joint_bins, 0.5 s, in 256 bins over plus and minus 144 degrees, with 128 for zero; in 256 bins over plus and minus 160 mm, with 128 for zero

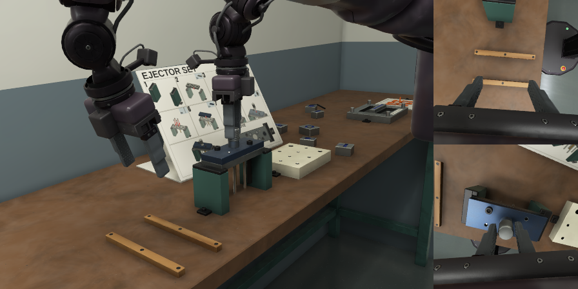R joints 124 2 -130 88 -52 35 -24, 510 -4 153, 0 0 -100, 34 -94 0, 30. L joints 110 63 -109 101 -74 24 -140, 482 264 163, 0 -34 -94, -100 0 0, 75. Torso joints 749. Base. Camera -15 655 375, 63 -72 -29, -76 -65 -4

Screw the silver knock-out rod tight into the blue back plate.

128 128 129 127 127 128 80 69 128 128 128 128 128 128 128 174 128 128 128 128
